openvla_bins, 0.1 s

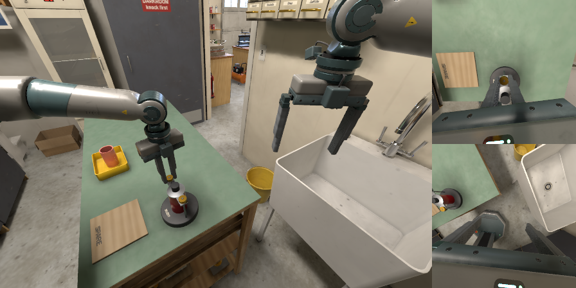R 218 7 418, 0 80 60, 100 4 -6, 128. L -163 114 587, 0 80 60, 77 -38 51, 24. Base. Camera 1436, 0 -80 -60

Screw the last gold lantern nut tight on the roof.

128 128 128 128 128 128 255 128 128 128 128 163 154 36 128 128 128
